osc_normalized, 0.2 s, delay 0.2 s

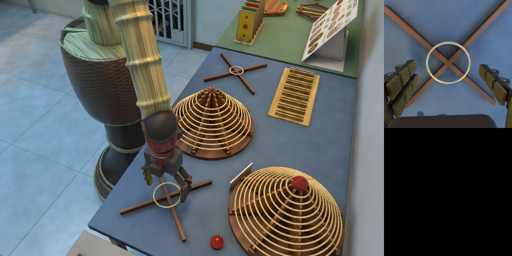R 592 -197 61, 0 0 -100, -91 -41 0, 105. Base. Camera 987 -455 825, -50 46 -73, 67 74 0

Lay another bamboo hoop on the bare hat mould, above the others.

[0.005, 0.001, -0.062, -0.008, -0.009, -0.001, -0.59, 0.000, 0.000, 0.000]
